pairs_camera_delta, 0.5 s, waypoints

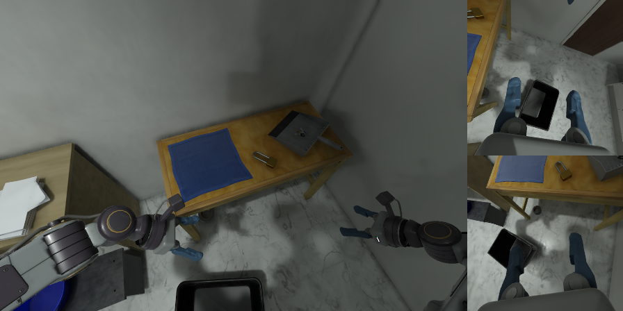R 334 184 549, -48 6 87, 70 -57 42, 72. L -91 193 462, 73 36 59, 21 69 -69, 72. Base. Camera 1429, 0 -54 -84

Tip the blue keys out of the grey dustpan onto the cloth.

R: position x=+0 y=+0 z=+0 | base forward=+8 left=-53 turn_left=+1.7
